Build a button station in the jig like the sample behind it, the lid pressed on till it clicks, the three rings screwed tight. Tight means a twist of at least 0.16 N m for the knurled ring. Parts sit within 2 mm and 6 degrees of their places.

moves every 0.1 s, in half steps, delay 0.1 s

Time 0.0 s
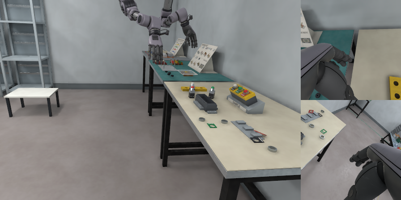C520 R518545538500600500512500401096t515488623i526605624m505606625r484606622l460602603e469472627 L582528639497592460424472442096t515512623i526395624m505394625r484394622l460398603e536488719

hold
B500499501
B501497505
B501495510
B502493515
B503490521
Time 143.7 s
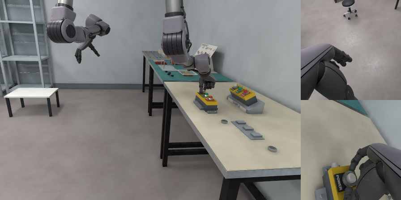C520 R588590532501600499552500585019t515523608i523570610m505543568r489541560l473538554e532515448 L412550567523592533595472513096t515512623i526395624m505394625r484394622l460398603e413510474

R499500503501498502500m500501505r500500504l500500504
hold
R502500499r500500502
Rt500502500i500497500m500500501
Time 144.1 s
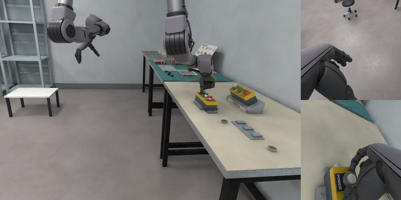C520 R587590533500600500550500586018t515523608i523570610m505544574r489540565l473538559e533515448 L412550567523592533595472513096t515512623i526395624m505394625r484394622l460398603e413510474

R502500499501504502500t500505500i499493500
R502500499499508503500t500509500i499495500
R502500496498516501500t500506500i499495500
R501500497500530500500t501500499i500497498
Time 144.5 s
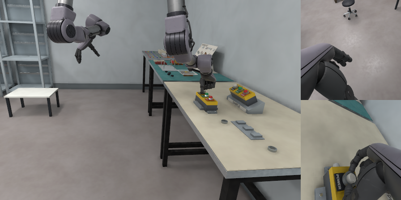C520 R588590532499600500554501584013t515527609i523566611m505544574r489540566l473538559e532515449 L412550567523592533595472513096t515512623i526395624m505394625r484394622l460398603e413510474

R501502497500546500500t501502497i499494496m500500497r500500497l500500498
R501502497500560500500t501506496i499491495
R498502497499576498500i499492496m500500497r500500497l500500497
R496500498499584498500t501508498i499491497m500500497r500500497
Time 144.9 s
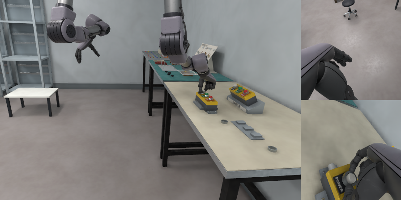C520 R588590532499600500577501564013t515526608i523565609m505544572r489540564l473538558e527516451 L412550567523592533595472513096t515512623i526395624m505394625r484394622l460398603e413510474

R496500498500588500500m500500497l500500498
R498500497500588500500m500500497r500500497l500500498
R496500498499588498500m500500497r500500497l500500498
R494502499499588498500
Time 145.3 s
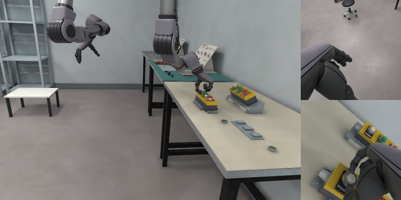C520 R587590531499600501600501498013t515526608i522565610m505544568r489540560l473538555e522517467 L412550567523592533595472513096t515512623i526395624m505394625r484394622l460398603e413510474

R494502499498586501500m500500497r500501497l500501498
R496502500499588503500
R496502500498588501500m500500497l500501498
R496502500498588501500m500501498r500501499l500501498
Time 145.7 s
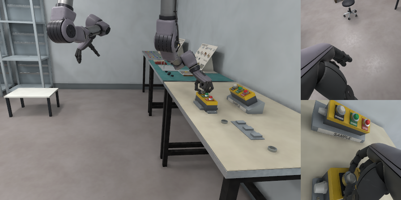C520 R587590531500600501583501444013t515526608i522565610m505544565r488541557l473539553e525515479 L412550567523592533595472513096t515512623i526395624m505394625r484394622l460398603e413510474

R496502500498586501500
R497500502500574500500
R497500502500542500500
hold
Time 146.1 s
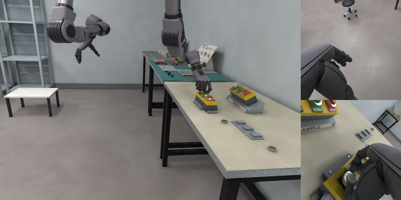C520 R586590532501600501532500405013t515526608i522565610m505545563r488542556l472539551e534510495 L413550567523592533595472513096t515512623i526395624m505394625r484394622l460398603e413510474

hold
hold
R499500498501492502500t501505499i499495498
R501500497501478502500t500501500i500499500
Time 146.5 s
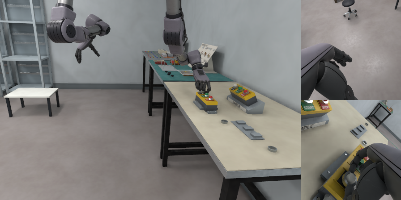C520 R586590532501600500531500405013t515526608i522565610m505545563r488542556l472539551e534510495 L412550567523592533595472513096t515512623i526395624m505394625r484394622l460398603e413510474

R503502498500440500500t500499500i500501500
R503502498500402500500
R502502496500384500500t500499500i500501500
R505500497502378499500t500499500i500501500
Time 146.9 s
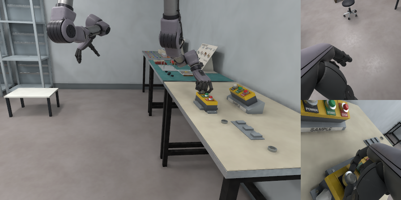C520 R586590532499600501566501425015t515525608i523566610m505545563r488542556l472539551e528513486 L412550567523592533595472513096t515512623i526395624m505394625r484394622l460398603e413510474

R506500498502378499500t499496500i500503500
R506498501502380499500
R506498501503382498500m500500501
R506498501504382500500t501501500m500499505r500499505l500499504
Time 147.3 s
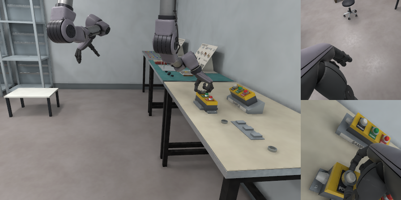C520 R587590531498600499600502504020t514522608i523569610m505545563r488542556l472539551e522517464 L412550567523592533595472513096t515512623i526395624m505394625r484394622l460398603e413510474

R504498502504390500500m500500506l501498505
R503496505504402500500m500500506r500499505l500498505
R503496505502420499500m500500506r500499505l500499504
R502496503502456499500r500499504l500500503
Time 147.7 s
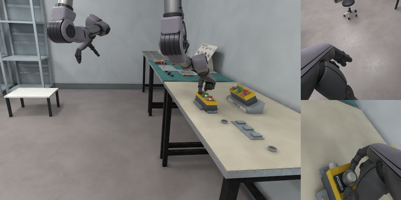C520 R588590532499600499561501579019t515522608i523569610m505544570r489541562l473537556e532515449 L412550567523592533595472513096t515512623i526395624m505394625r484394622l460398603e413510474

Rm500499503r500499503
Rr500500502l500500502
Rm500500501l500500501
Rt500503500i500497499
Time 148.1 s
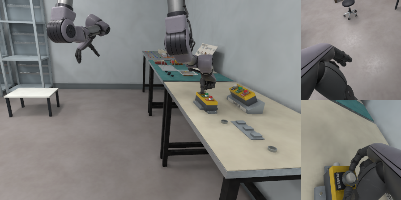C520 R588590532500600500550500586019t515523608i523569610m505543574r489540566l473537559e533515448 L412550567523592533595472513096t515512623i526395624m505394625r484394622l460398603e413510474

R501500502501502502500t500506500i499494499
R501500502501508502500t500509500
R500500500502518499500i500499500
R497500499502530499500t501500499i500498499m500500499r500500499
